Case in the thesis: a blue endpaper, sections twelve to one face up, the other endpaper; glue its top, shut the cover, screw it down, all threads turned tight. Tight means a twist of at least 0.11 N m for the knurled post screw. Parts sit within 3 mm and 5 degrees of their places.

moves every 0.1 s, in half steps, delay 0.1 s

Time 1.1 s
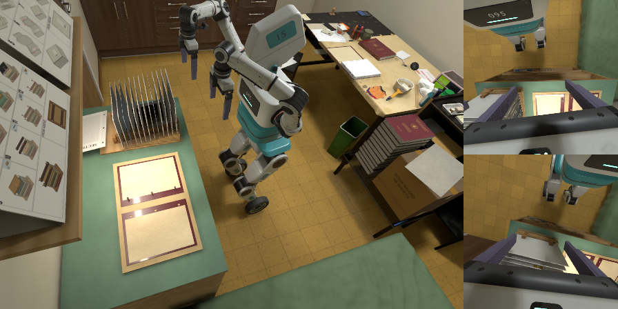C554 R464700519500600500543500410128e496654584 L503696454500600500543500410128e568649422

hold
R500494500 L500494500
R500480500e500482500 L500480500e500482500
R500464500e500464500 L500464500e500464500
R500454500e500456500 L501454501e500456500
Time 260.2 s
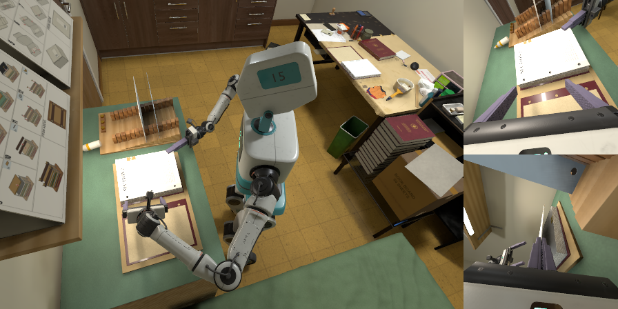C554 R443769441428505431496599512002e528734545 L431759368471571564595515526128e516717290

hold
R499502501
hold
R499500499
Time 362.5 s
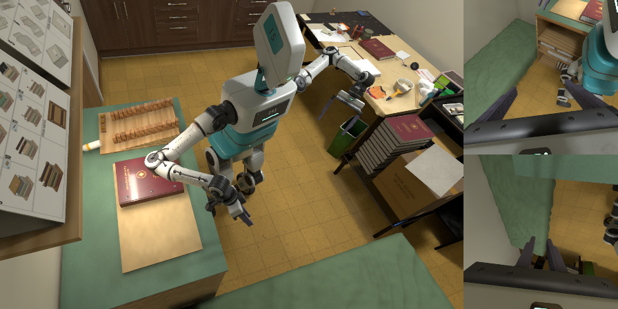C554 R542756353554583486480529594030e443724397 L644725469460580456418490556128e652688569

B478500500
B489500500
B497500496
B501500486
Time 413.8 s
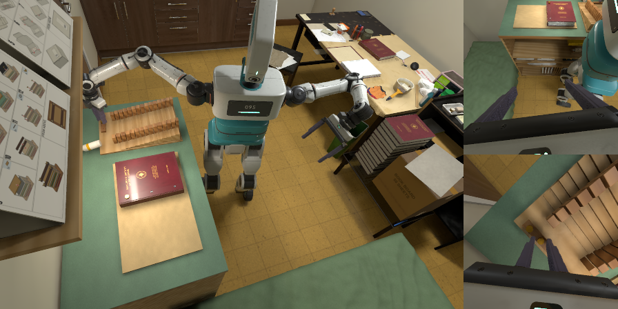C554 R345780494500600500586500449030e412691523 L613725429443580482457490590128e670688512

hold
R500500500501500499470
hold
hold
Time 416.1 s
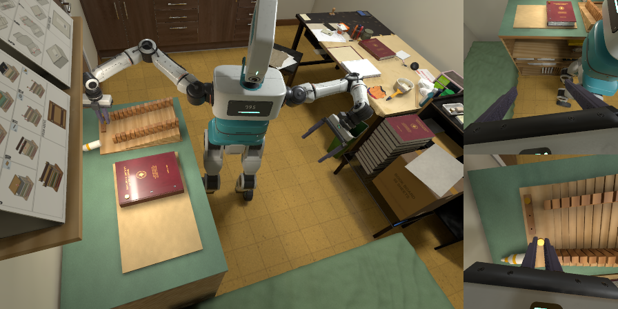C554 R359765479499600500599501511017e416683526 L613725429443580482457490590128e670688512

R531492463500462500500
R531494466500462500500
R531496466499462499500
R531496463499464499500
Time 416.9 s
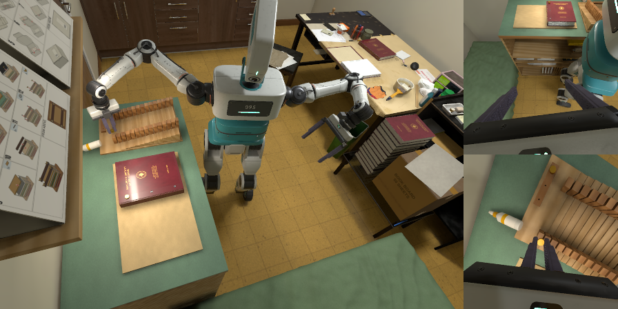C554 R372762463499600500577501564017e415683525 L613725429443580482457490590128e670688512

R529498464499464499500
R532498464500462500500
R532498464500462500500
R529498464500462500500
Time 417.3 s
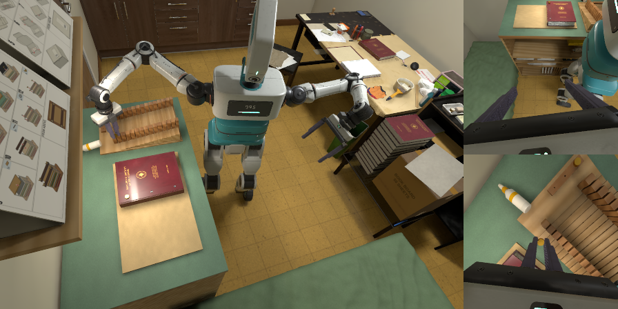C554 R378762455500600500556500583017e412684522 L613725429443580482457490590128e670688512

R529498464500462500500
R531498463500464500500
R531500463500464500500
R529500464499462499500
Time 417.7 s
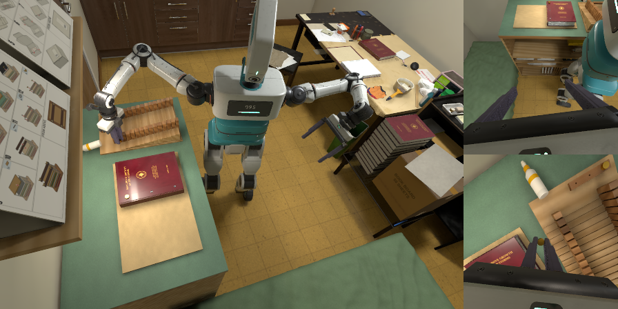C554 R385761447499600500530500595017e410685518 L613725429443580482457490590128e670688512

R529500464499462499500
R531500463500464500500
R531500463500462500500
R529500464500462500500
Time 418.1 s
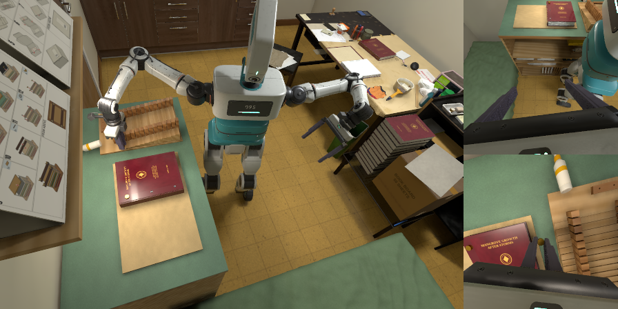C554 R391761439500600500502500600017e407686513 L613725429443580482457490590128e670688512

R529500464500464500500
R529502464500464500500
R531502463500462500500
R531500463499462499500e487520468
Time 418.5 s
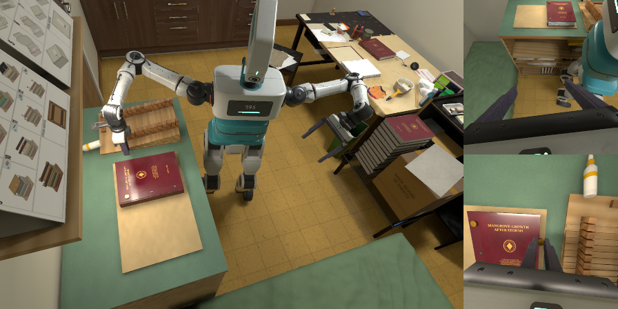C554 R398761431500600500473500596017e404688506 L613725429443580482457490590128e670688512

R531502466499462499500
R529502464500462500500
R531502463500464500500
R531502463500464500500
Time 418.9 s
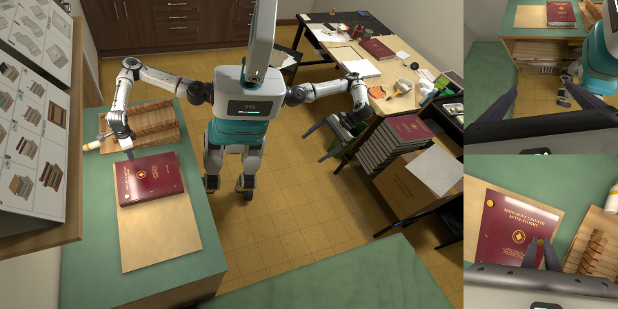C554 R405762423500600500446500584017e401692498 L613725429443580482457490590128e670688512

R529502464500462500500
R529502464500462500500
R529502464499464499500
R529502464499464499500
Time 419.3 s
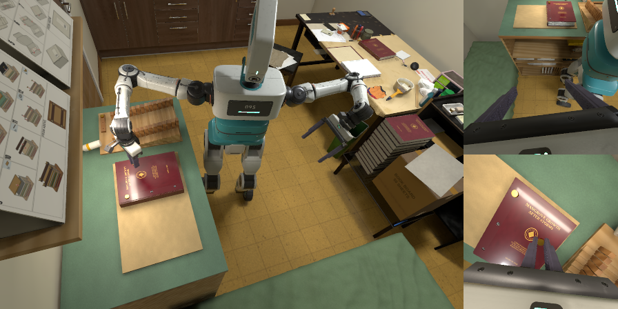C554 R411762415500600500425500566017e399694489 L613725429443580482457490590128e670688512

R531502463499462501500
R531502463499462501500
R529502464500462500500
R529502464500462500500
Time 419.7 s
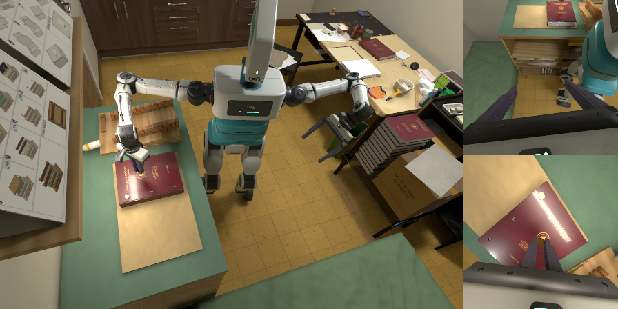C554 R418763407500600499409500542017e399698480 L613725429443580482457490590128e670688512

R531504463500464500500
R529504464500464500500
R529504464500462500500
R531502463500462500500
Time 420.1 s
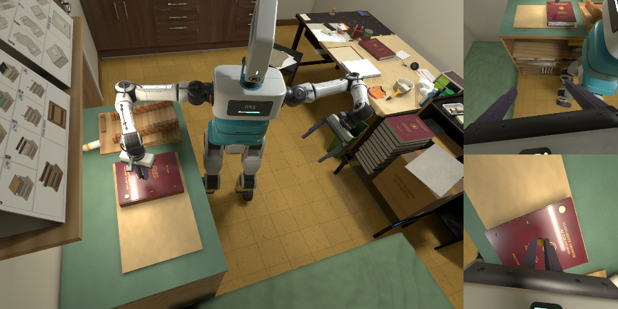C554 R424763399500600500401500514017e400702470 L613725429443580482457490590128e670688512

R531502463499464499500
R529504464499464499500
R524504473499470501500
R518502479499478501500
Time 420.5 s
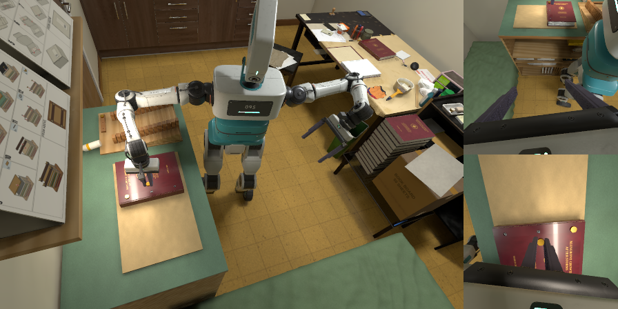C554 R431764391501600500401501486017e402706460 L613725429443580482457490590128e670688512

R510500487500488500500
hold
hold
hold
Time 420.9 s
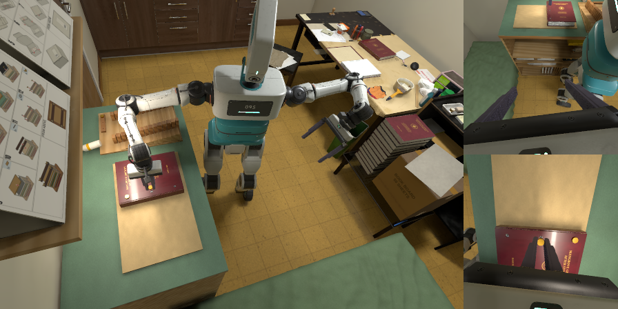C554 R433764388500600500403500475017e403707456 L613725429443580482457490590128e670688512

hold
R500516503
R500532503
R499538501
R499534501
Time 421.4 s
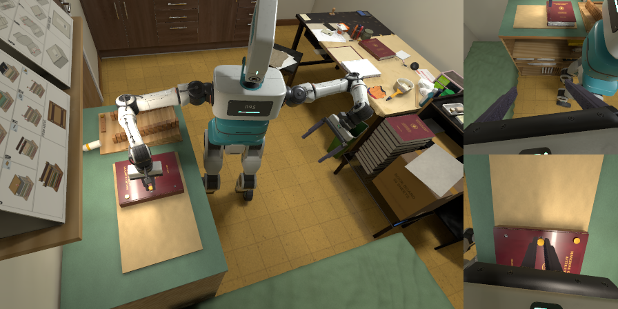C554 R433768388500600500403500476017e403708457 L613725429443580482457490590128e670688512

R499526501
R501518501
hold
R500504500
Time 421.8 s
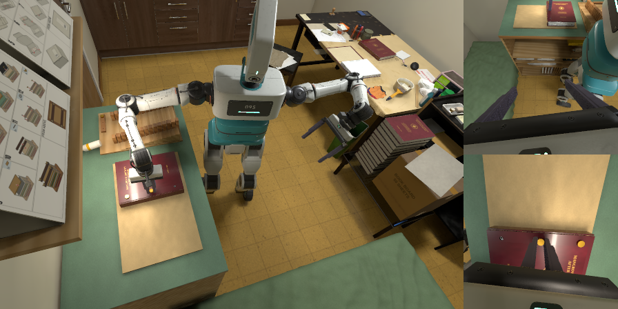C554 R433774388500600500403500476017e403709457 L613725429443580482457490590128e670688512

hold
hold
R500504500500544500500
R500504500500592500500
R501504501500610500500
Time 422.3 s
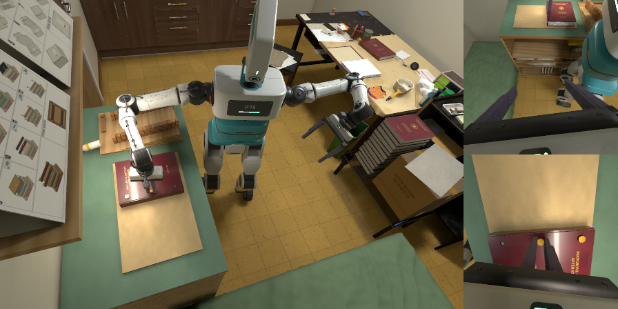C554 R433774388500600500400500498017e403709457 L613725429443580482457490590128e670688512

R501504501500610500500
R501504501501610499500e500496497
R501504501501612499500
R503504500500612500500
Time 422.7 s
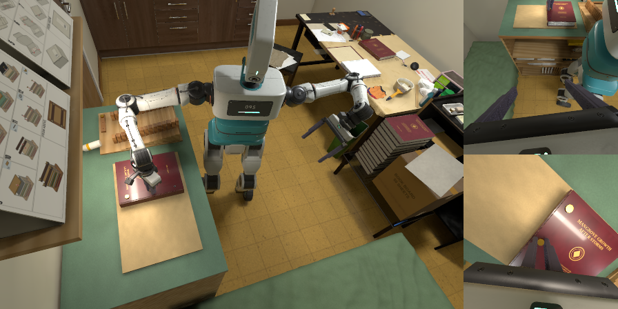C554 R433774388500600500431500572017e403709457 L613725429443580482457490590128e670688512

R503504500500612500500
R503504500500610497500
R501504499500610497500
R501504499500612500500
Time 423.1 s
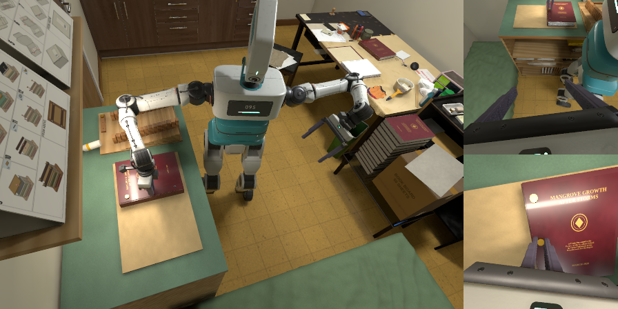C554 R433774388500600500507500600017e403709457 L613725429443580482457490590128e670688512

R501504499500612500500
R501504499500612500500
R501504499499612499500e499494501
R501504499499610499500
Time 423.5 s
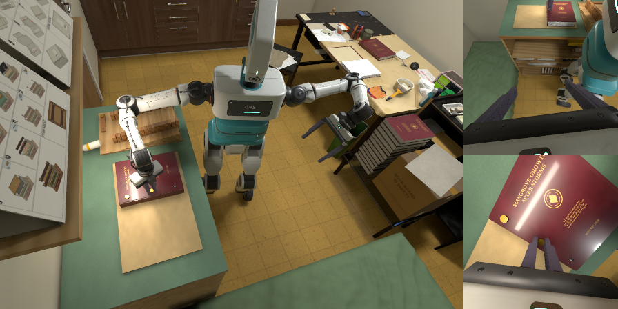C554 R433774388500600500579500562017e403709457 L613725429443580482457490590128e670688512

R501504499500610500500
R501504499500612500500
R501504499500612500500
R501504499500612500500
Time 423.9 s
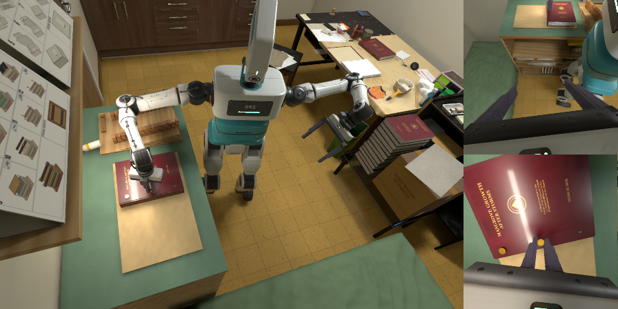C554 R433774388500600500599500483017e403709457 L613725429443580482457490590128e670688512

R501504499500612500500
R500504500500610500500
R500504500500610500500
R500504500500612500500
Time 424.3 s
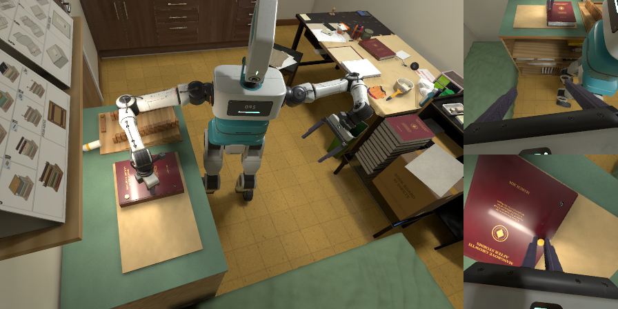C554 R433774388500600500554500416017e403709457 L613725429443580482457490590128e670688512

R500504500500612500500
R500504500500612500500e499494501
R500504500500612500500
R500504500500612500500
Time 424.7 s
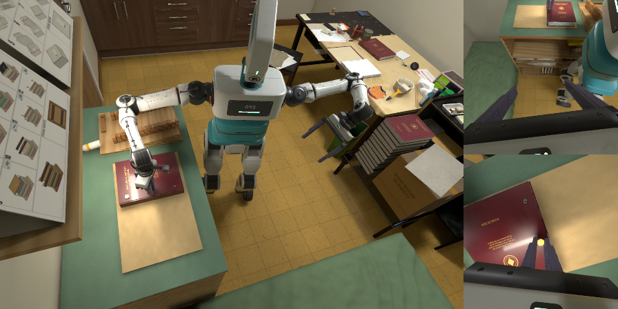C554 R433774388500600500474500403017e403709457 L613725429443580482457490590128e670688512

R500504500500604500500
R500504500500564500500
R500502500500524500500
hold
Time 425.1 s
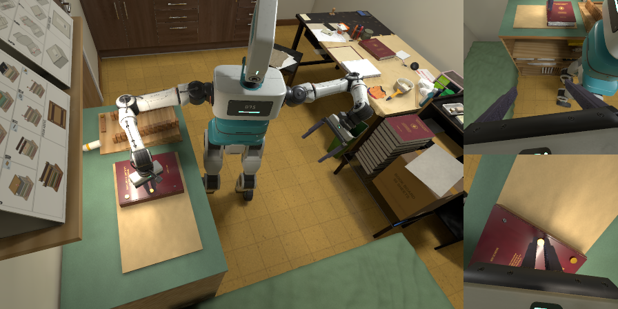C554 R433774388500600500424500435017e403709457 L613725429443580482457490590128e670688512

hold
R500504500500500500510
hold
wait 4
R500500500500492500500
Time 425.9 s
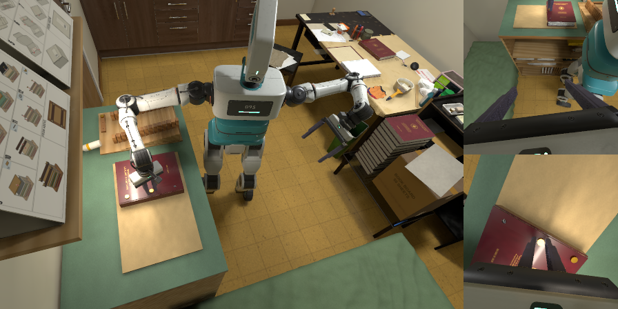C554 R433774388500600500424500435027e403709457 L613725429443580482457490590128e670688512

R500498500500454500500
R501498499500412500500
R501498499500394500500
R500500500500390500500
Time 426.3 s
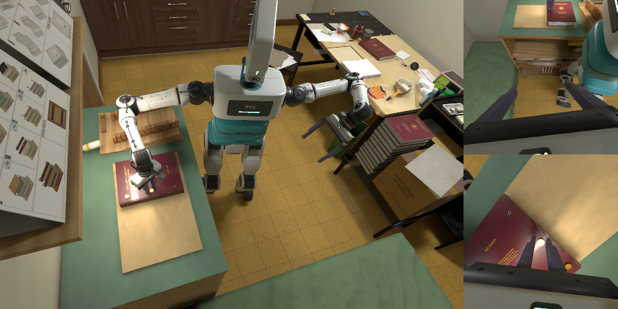C554 R433774388500600500450500413027e403709457 L613725429443580482457490590128e670688512

R500500500500390500500
R500500500500390500500
R500500500500390500500
R500500500500390500500e499496501
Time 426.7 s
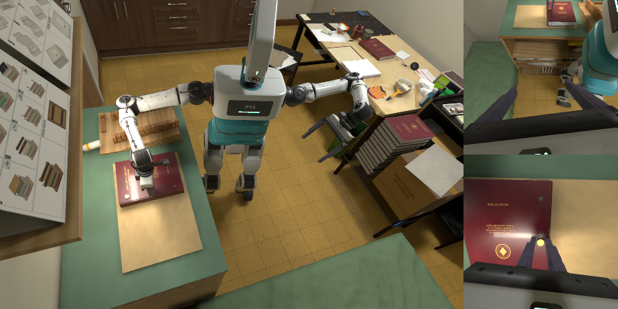C554 R433774388500600500530500405027e403709457 L613725429443580482457490590128e670688512

R500498500500390500500
R500498500500390500500
R500500500500390500500
R500500500500390500500
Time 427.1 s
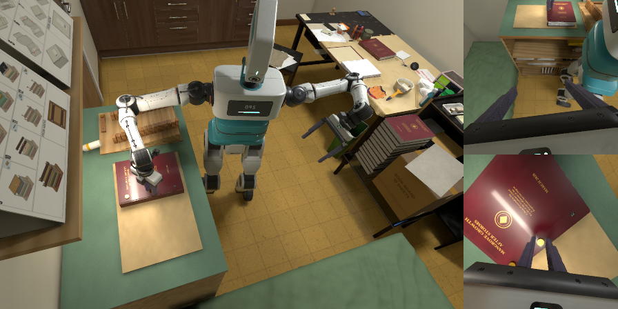C554 R433774388500600500591500458027e403709457 L613725429443580482457490590128e670688512

R500500500500390500500
R501500499500390500500
R501500499499390501500e500494497
R500500500499390501500
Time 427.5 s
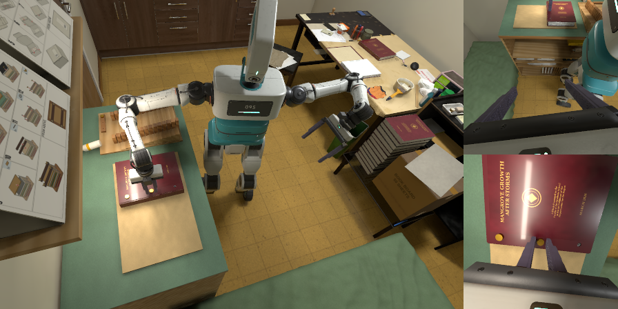C554 R433774388501600500592499539027e403709457 L613725429443580482457490590128e670688512

R499498501500390500500
R499500501501390501500
R500500500500390500500
R501500499500390500500
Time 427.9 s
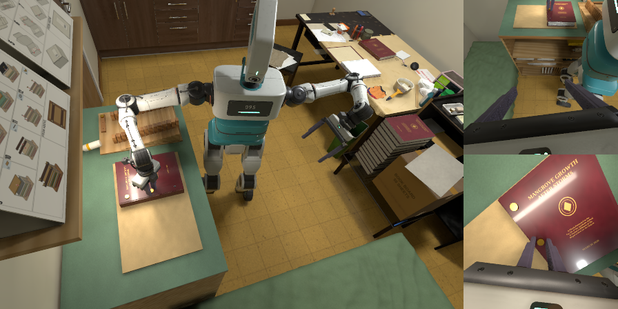C554 R433774388500600500533500594027e403709457 L613725429443580482457490590128e670688512

R500500500500392500500
R500502500500390500500
R500500500500390500500
R500500500500390500500
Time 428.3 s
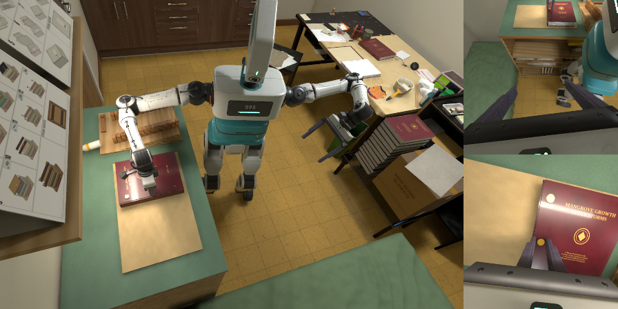C554 R433774388500600500452500588027e403709457 L613725429443580482457490590128e670688512

R500500500500390500500
R500500500500390500500e499494501
R500500500500390500500
R500500500499398499500
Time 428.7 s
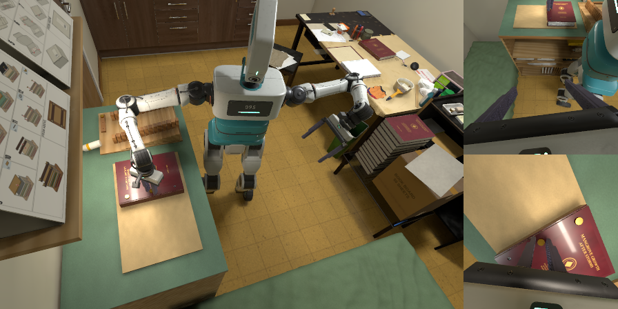C554 R433774388500600500403500524027e403709457 L613725429443580482457490590128e670688512

R500500500500436500500
R500500500500478500500
hold
R500500500500500500473
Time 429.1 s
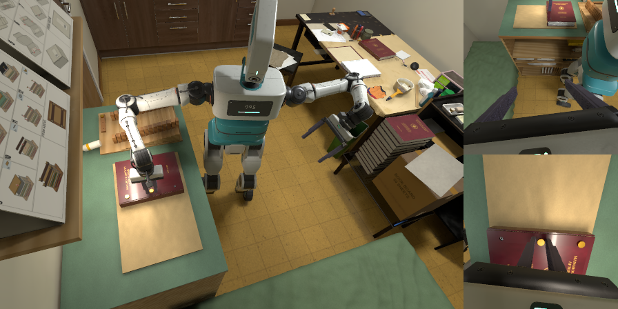C554 R433774388500600500403500475027e403709457 L613725429443580482457490590128e670688512

hold
hold
hold
hold
hold
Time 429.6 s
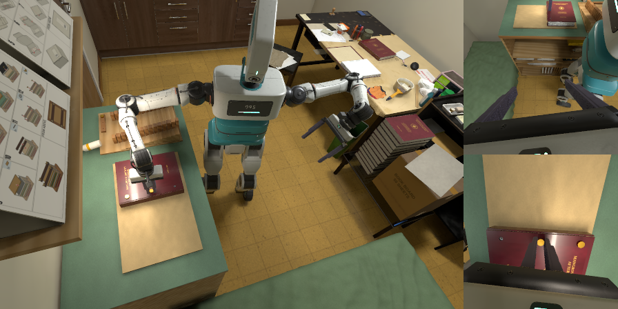C554 R433774388500600500403500475018e403709457 L613725429443580482457490590128e670688512

R500500500500508500500
R500500500500546500500
R500498500500588500500
R500498500500606500500
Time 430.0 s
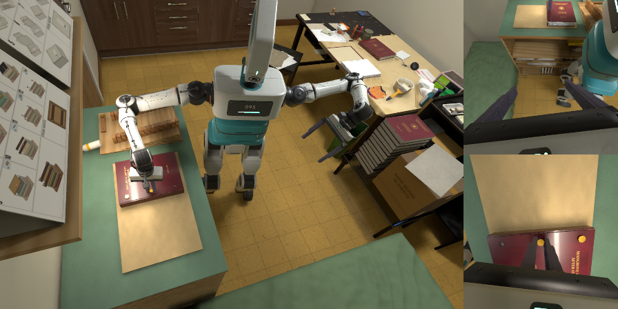C554 R433774388500600500400500499018e403709457 L613725429443580482457490590128e670688512

R503496500500610500500
R503496500500610500500
R503496500499610499500
R503496500500610500500e497492503
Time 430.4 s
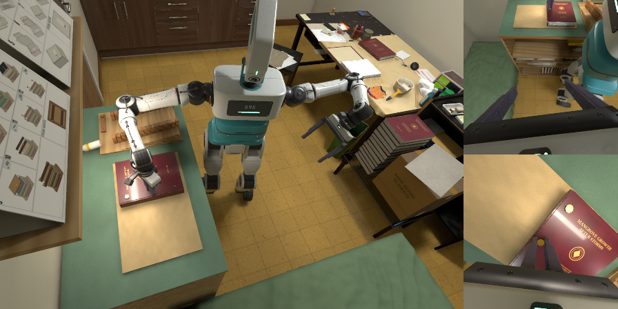C554 R433774388500600500431500573018e403709457 L613725429444580482457490590128e670688512

R501496499500610500500
R501496499500610500500
R501496499500610500500
R501496499500610500500
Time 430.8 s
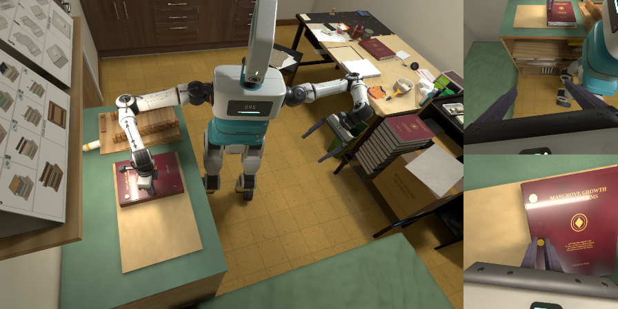C554 R433774388500600500508500600018e403708457 L613725429444580482457490590128e670688512

R501496499500610500500
R501496499500610500500
R501496499500610500500
R501496499500610500500
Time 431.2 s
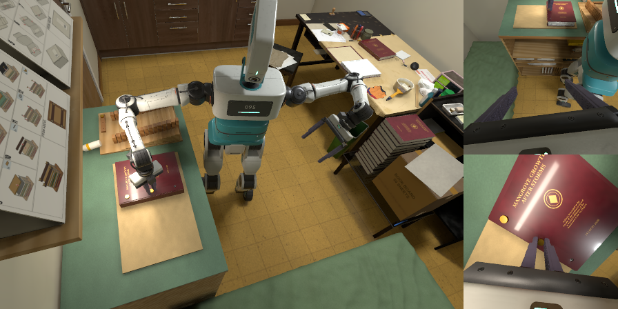C554 R433774388500600500579500561018e403709457 L613725429443580482457490590128e670688512

R501496499499610501500
R501496499499610501500
R501496499500610500500
R501496499499610499500e499494501
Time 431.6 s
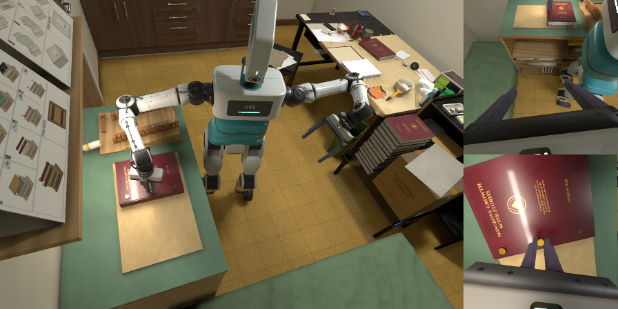C554 R433774388500600501599500483018e403709457 L613725429443580482457490590128e670688512

R501496499497610500500
R501496499499610501500
R501496499500610500500
R501496499499610499500
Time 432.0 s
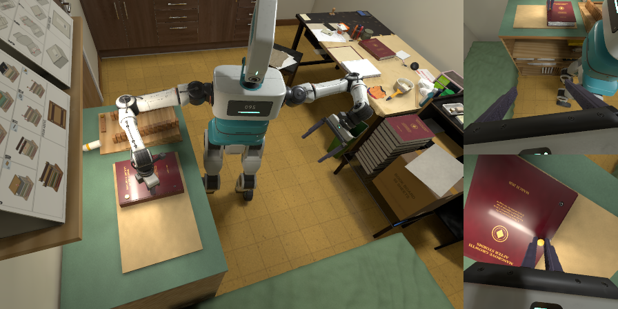C554 R433774388500600500554500416018e403709457 L613725429444580482457490590128e670688512

R500496500499610499500
R500496500500612500500
R500496500500612500500
R500496500500610500500
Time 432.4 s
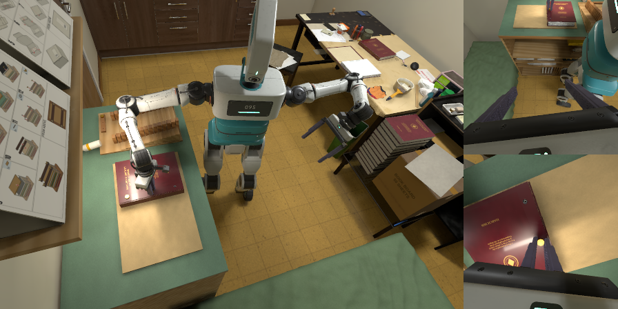C554 R433774388500600500473500404018e403709457 L613725429443580482457490590128e670688512

R500496500500602500500e499494501
R500496500500564500500
hold
hold
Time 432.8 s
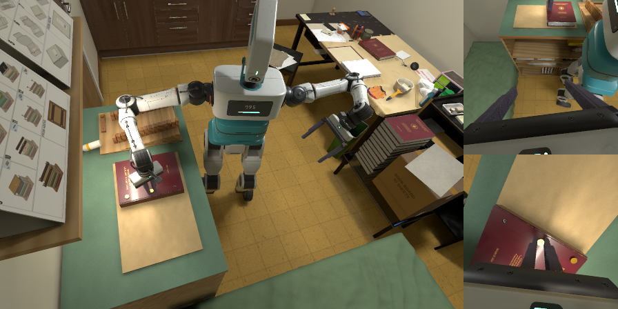C554 R433774388500600500424500435018e403709457 L613725429443580482457490590128e670688512

R500496500500500500500
R500496500500500500510
hold
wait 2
R501500501500492500500
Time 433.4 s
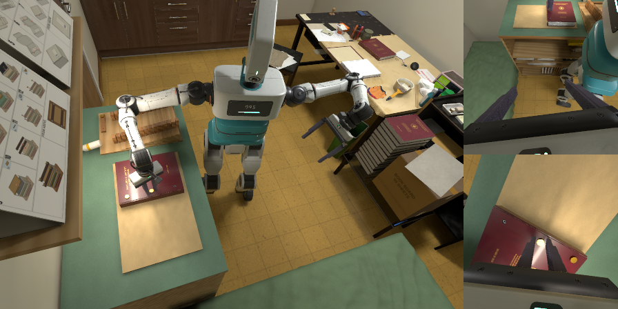C554 R433773388500600500424500435028e403709457 L613725429443580482457490590128e670688512

R500502500500454500500
R500502500500414500500
R500502500500394500500
R501502501500390500500
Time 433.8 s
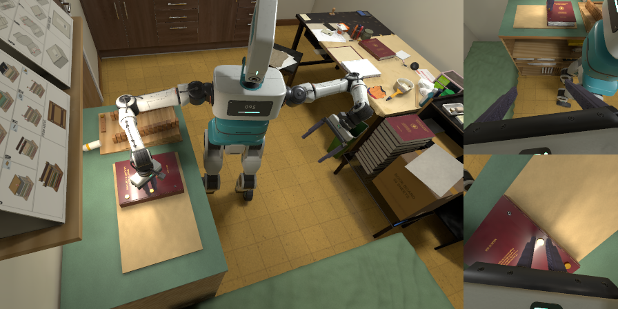C554 R433773388500600500450500414028e403709457 L613725429443580482457490590128e670688512

R501502501500390500500
R500500500500390500500
R500500500500390500500
R500500500500390500500
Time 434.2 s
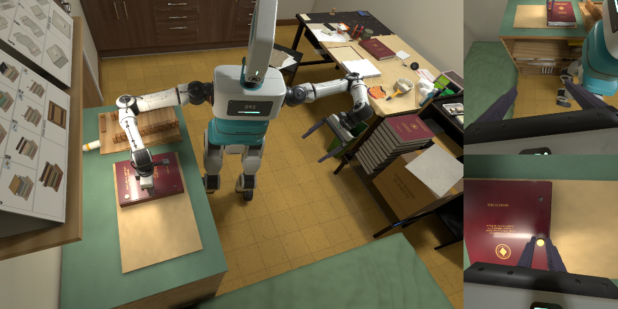C554 R433774388500600500530500405028e403709457 L613725429443580482457490590128e670688512

R500500500500390500500
R500500500500390500500e499496501
R500502500500390500500
R499500499499390501500
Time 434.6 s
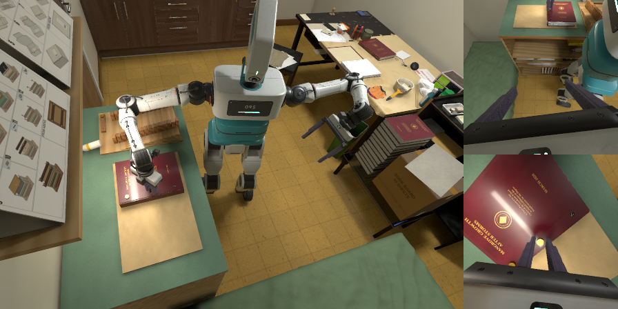C554 R433774388501600500591500458028e403709457 L613725429443580482457490590128e670688512

R500500500499390501500
R500500500500390500500
R500500500501390501500
R500502500500390500500
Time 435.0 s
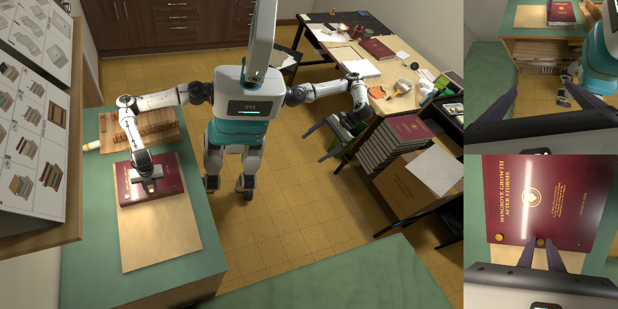C554 R433774388500600500592500539028e403709457 L613725429443580482457490590128e670688512

R500500500500390500500e497490503
R499500501500390500500
R500498500500390500500
R500502500500390500500
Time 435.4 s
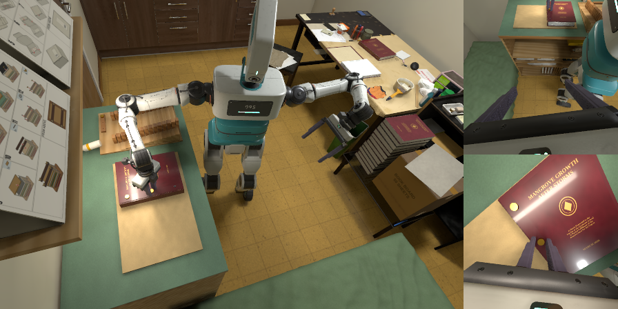C554 R433774388500600500533500594028e403708457 L613725429443580482457490590128e670688512

R500500500500390500500
R500500500500390500500
R500500500500390500500
R500500500500390500500
